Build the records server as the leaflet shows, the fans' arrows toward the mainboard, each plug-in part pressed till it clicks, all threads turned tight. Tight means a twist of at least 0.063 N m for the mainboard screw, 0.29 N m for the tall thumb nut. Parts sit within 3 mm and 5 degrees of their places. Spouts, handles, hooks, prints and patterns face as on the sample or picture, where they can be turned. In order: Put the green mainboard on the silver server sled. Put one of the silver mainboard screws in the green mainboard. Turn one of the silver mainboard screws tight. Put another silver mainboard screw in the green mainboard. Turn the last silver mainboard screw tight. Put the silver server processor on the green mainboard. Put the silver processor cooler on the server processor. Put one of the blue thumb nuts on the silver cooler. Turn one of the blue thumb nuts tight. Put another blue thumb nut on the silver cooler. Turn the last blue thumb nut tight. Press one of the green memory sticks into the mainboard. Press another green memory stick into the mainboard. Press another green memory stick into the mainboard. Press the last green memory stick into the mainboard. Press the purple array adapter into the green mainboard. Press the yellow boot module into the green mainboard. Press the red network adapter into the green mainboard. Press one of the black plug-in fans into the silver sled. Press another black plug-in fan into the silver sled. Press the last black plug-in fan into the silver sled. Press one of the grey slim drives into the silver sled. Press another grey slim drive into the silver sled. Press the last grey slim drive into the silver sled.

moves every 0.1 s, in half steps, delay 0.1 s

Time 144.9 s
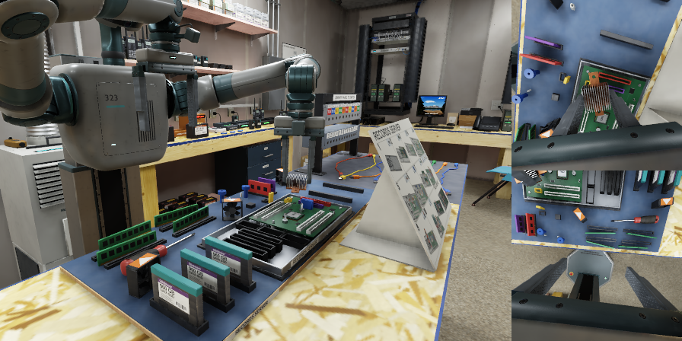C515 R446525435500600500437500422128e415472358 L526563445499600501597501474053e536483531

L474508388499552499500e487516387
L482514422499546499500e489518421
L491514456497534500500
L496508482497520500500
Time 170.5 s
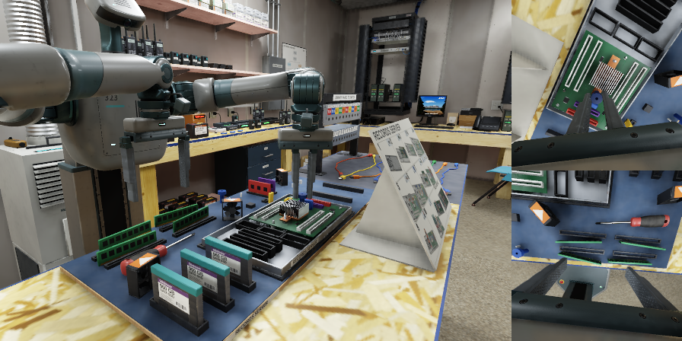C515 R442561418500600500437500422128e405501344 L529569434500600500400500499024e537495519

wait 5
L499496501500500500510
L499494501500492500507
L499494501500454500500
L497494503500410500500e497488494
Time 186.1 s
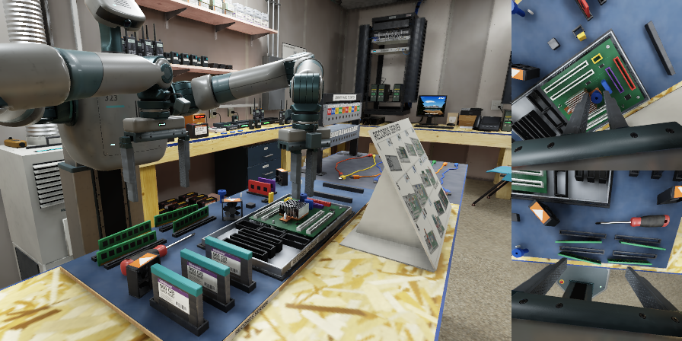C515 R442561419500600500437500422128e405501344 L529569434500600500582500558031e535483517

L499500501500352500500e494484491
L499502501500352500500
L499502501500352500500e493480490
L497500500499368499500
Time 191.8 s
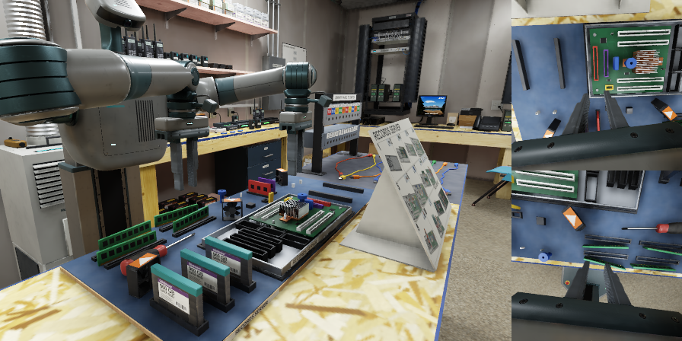C515 R456562434499600500439499421032e422500355 L527560464500600499451499413032e537488546

R587506606500496497500 L484496653
R584508600500496497500 L484496653
R571512584500496497500 L484496650
R550518560501496499500 L487496644
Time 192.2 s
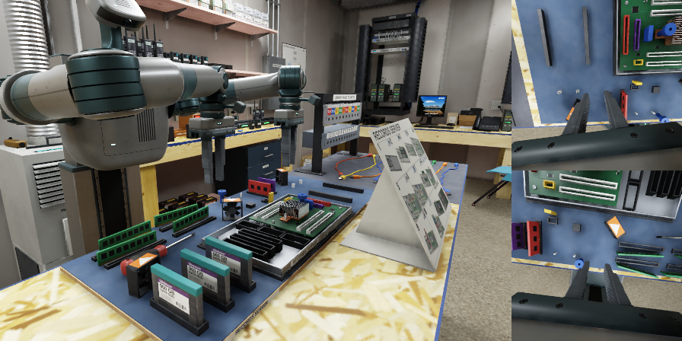C515 R471564452500600500441499419032e440501372 L525560490500600499451499413032e530492572

R528516534 L487496624
R511510514 L491498593
L492498558
hold
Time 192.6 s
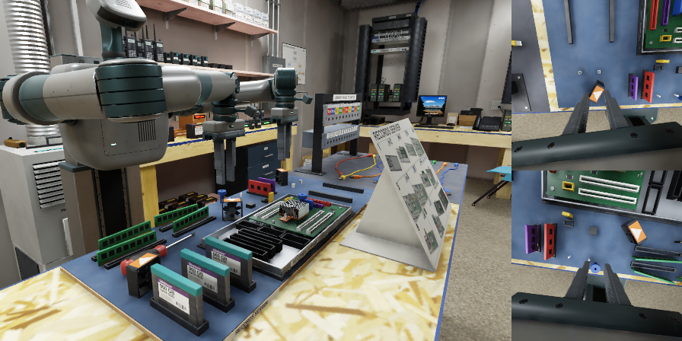C515 R477567459500600500442500418032e446503380 L523560510500600499451499413032e520499594

hold
L497498503
hold
hold
hold
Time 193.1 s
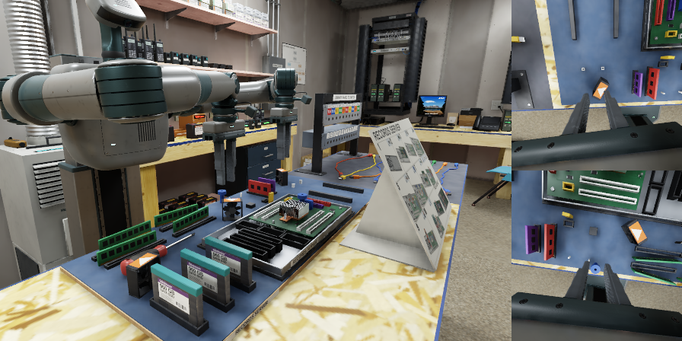C515 R477567459500600500442500418032e446503380 L523560513500600500451500413032e518500597

hold
L497496497
hold
hold
hold
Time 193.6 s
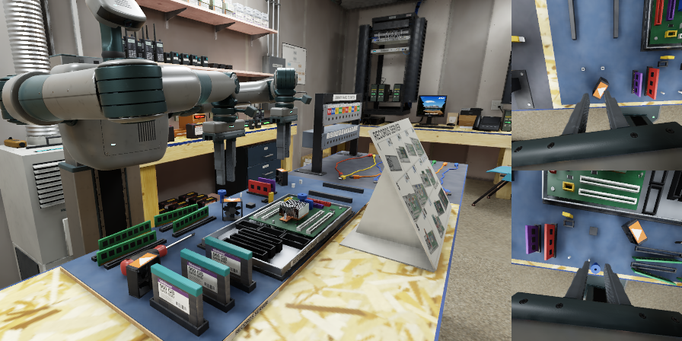C515 R477567459500600500442500418032e446503380 L523560512500600500451500413032e518500596

R491508506
R483518511
R477532514
R477542514
R483542508
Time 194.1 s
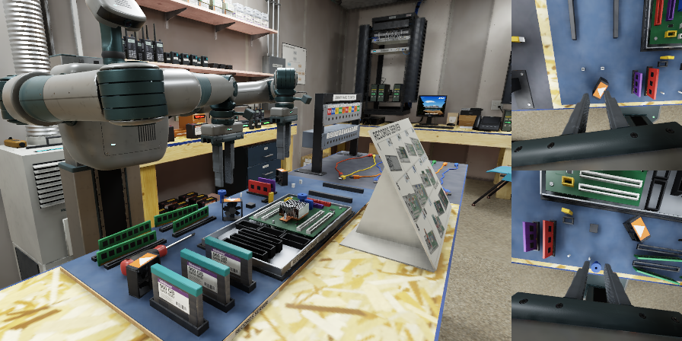C515 R475569460500600500442500419032e446505380 L523560512500600500451500413032e518500596

R490534504
R496520501
hold
hold
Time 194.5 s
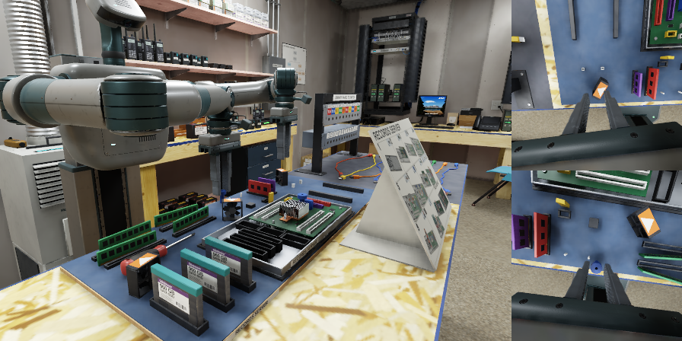C515 R473576461500600500442500418032e446509381 L523560512500600500451500413032e518500596

hold
R497498500500500500468
hold
hold
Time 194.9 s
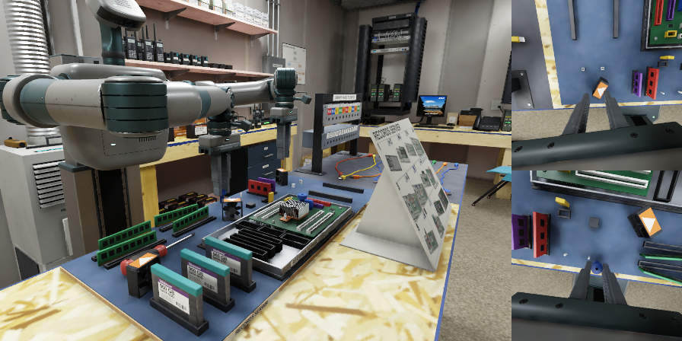C515 R473576461500600500442500418023e447509381 L523560512500600500451500413032e518500596

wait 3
R497496500
R497484500
R499466499499498499500
R501432496499494499500
R509406489500488500500
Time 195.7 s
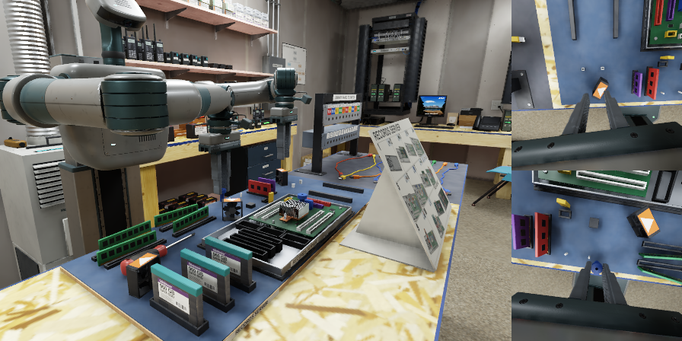C515 R473574461500600500442500418023e447508381 L523560512500600500451500413032e518500596

R531404464500480500500
R557422436500470500500
R579454412500462500500
R592478399500456500500
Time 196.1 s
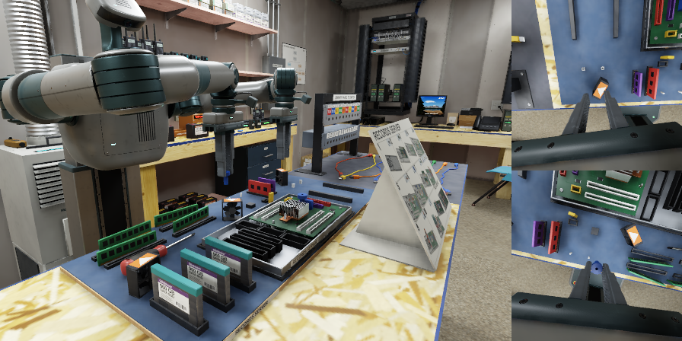C515 R478559456500600500451500413023e445499379 L523560512500600500451500413032e518500596

R596492395499452499500
R597496393499448499500
R597498393500448497500
R597500393500448497500
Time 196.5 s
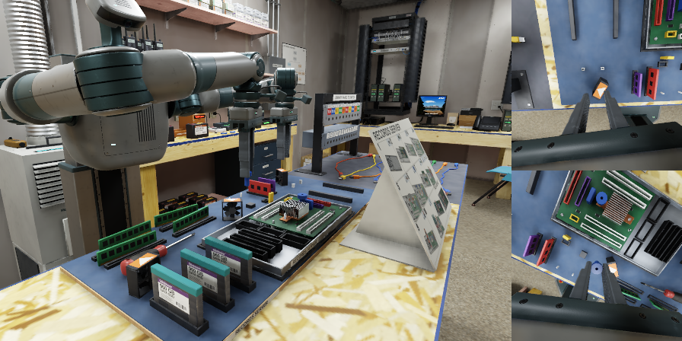C515 R497557437499600500481500402023e441500374 L523560512500600500451500413032e518500596

R593510398499450496500
R584518409497454497500
R560528436497458497500
R536532462497464497500
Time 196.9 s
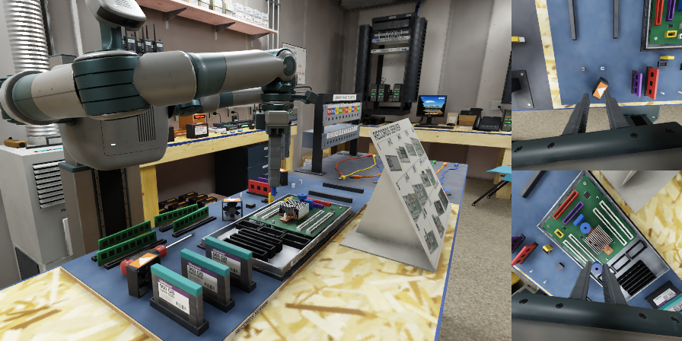C515 R511558422499600501506501400023e441501374 L523560512500600500451500413032e518500596

R514524483497476497500
hold
R499502499
R497500500
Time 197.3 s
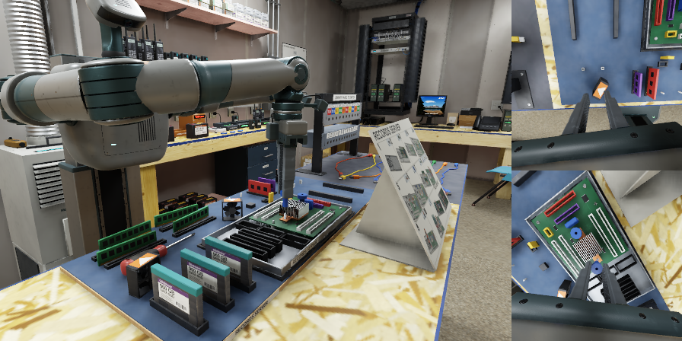C515 R516562417500600500522500403023e442503375 L523560512500600500451500413032e518500597

hold
hold
R497508500
R496518499
R496526499
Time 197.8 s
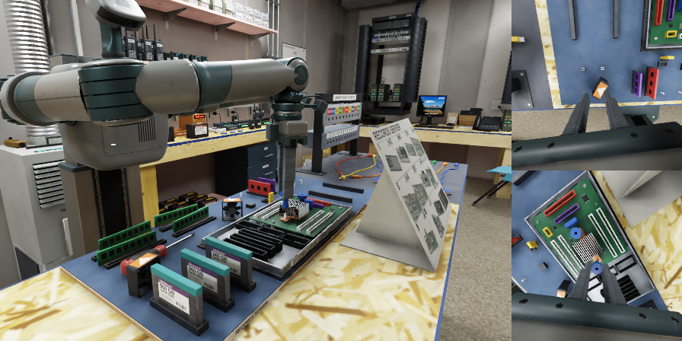C515 R516563417500600500523500403023e442504375 L523560512500600500451500413032e518500596

R496526499
R497522500
R497518500500506500500
R497510500500546500500
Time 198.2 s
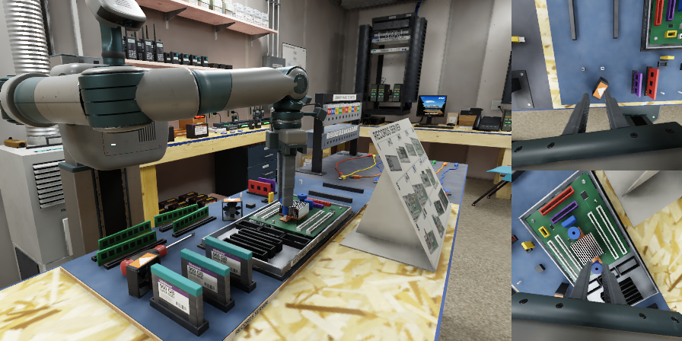C515 R516568417500600500522500403023e442507374 L523560512500600500451500413032e518500596

R497504500501590499500
R497500500501624499500
R497500500501636499500
R497500500501640501500
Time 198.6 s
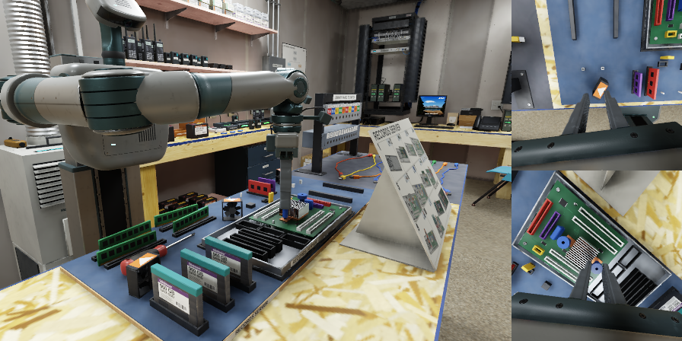C515 R516569417500600500481500402023e442507374 L523560512500600500451500413032e518500596

R499500501503642500500
R499500501501642499500
R499500501501642499500
R497500500501642499500
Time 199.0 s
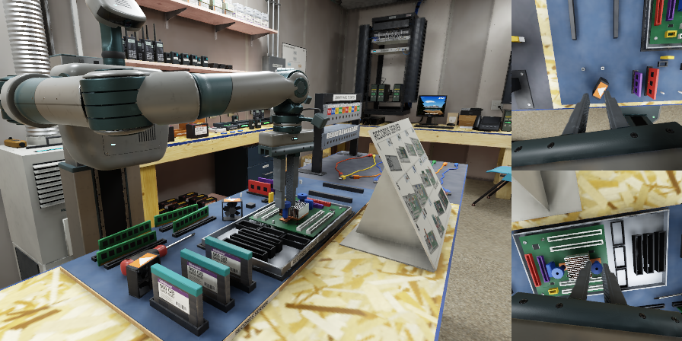C515 R516569417500600500415500448023e442507375 L523560512500600500451500413032e518500596

R497500500501642499500
R499500499501642499500
R499500499501642499500
R499500499501642499500
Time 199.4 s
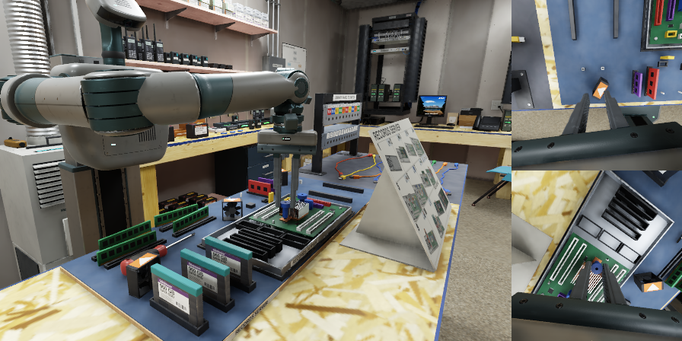C515 R516569417500600500404500528023e442508375 L523560512500600500451500413032e518500596

R499500499500640500500
R499500499500640500500
R499500499500642500500
R499500499500642500500
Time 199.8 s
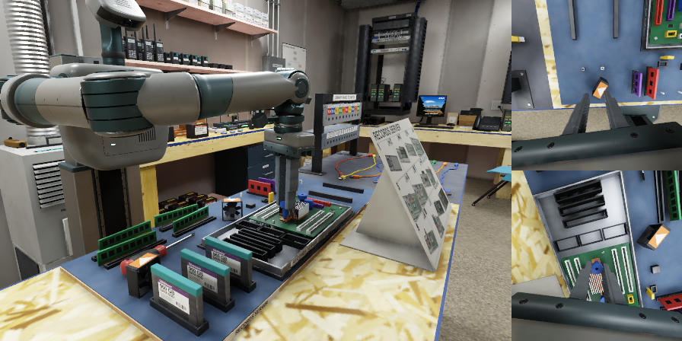C515 R516569417500600500456500590023e442508375 L523560512500600500451500413032e518500596

R497500500500642500500
R496500499500642500500
R496500499500642500500
R496500499500642500500
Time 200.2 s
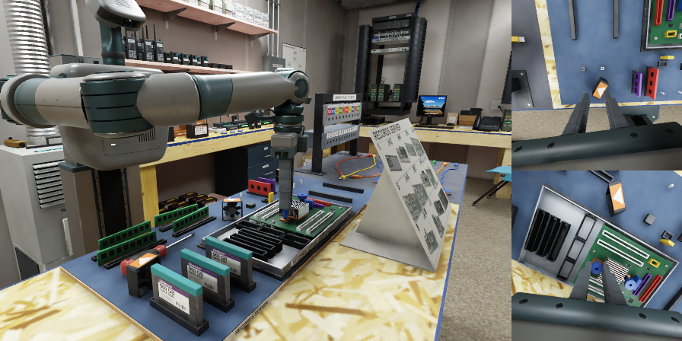C515 R516569417500600500547500588023e442508375 L523560512500600500451500413032e518500596

R496502499500642500500
R496502499500642500500
R497502500500642500500
R497502500500642500500
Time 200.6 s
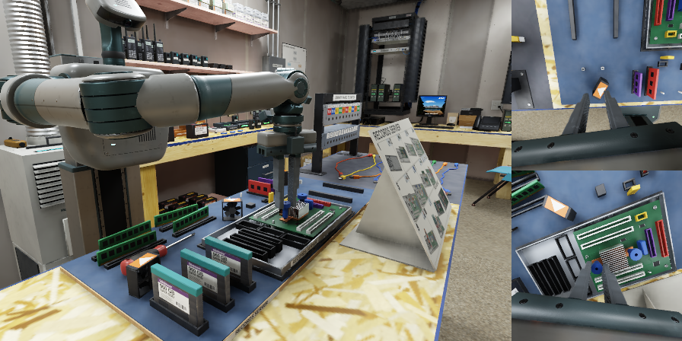C515 R516569417500600500594500534023e442509374 L523560512500600500451500413032e518500596

R497502500500642500500
R497502500500640500500
R497502500500608500500
R497502500500562500500
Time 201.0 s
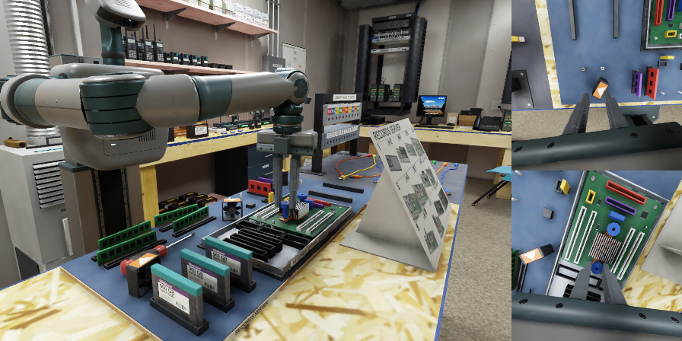C515 R516569417500600500588500453023e442509375 L523560512500600500451500413032e518500596

hold
hold
hold
hold
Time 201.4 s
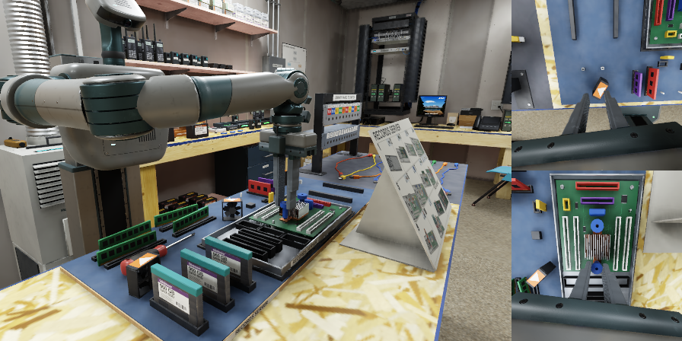C515 R516569417500600500572500431023e442509375 L523560512500600500451500413032e518500596

R497498500500500500510
R497496500500492500507
R497496500500454500500
R499494501500408500500
